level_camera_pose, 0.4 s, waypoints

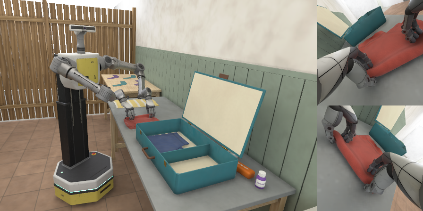R -221 665 1696, 7 99 -7, 73 -10 -68, 40, tips 14 23 134, 25 78 135, 7 78 135, -11 76 132. L -52 665 1766, 5 99 -10, -41 11 90, 37, tips 14 -24 134, 25 -77 135, 6 -77 135, -11 -77 131. Base. Camera 685, 1 30 95, 100 -5 0
R445666674507599493573490432040t500500500i500500500m500500500r500500500 L487666691505599490459511590037t500500500i500500500m500500500r500500500 B500500500

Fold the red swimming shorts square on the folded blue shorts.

R446666673509599491573487432029t501505500i500493500m500494500r500490500 L488667690506599487459514590026t501495500i500507500m500506500r500508500
